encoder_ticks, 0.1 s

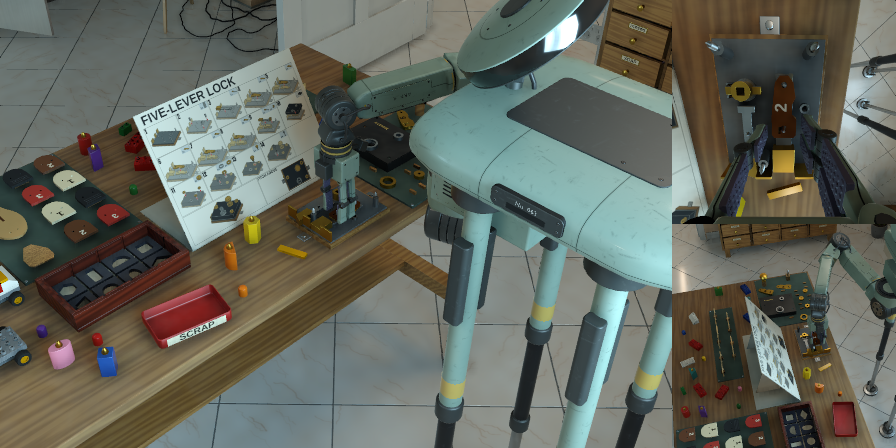R joints 71 109 -79 136 -69 84 156, 545 5 848, 0 -1 -100, -100 -1 0, 42. Torso joints 581. Base. Camera -488 1015 1960, 56 -54 -63, -70 -71 0
2853,3284,1146,3597,1259,3006,3818,42,581,0,0,2048

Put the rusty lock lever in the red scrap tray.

2854,3279,1135,3604,1244,2996,3821,42,581,0,0,2048
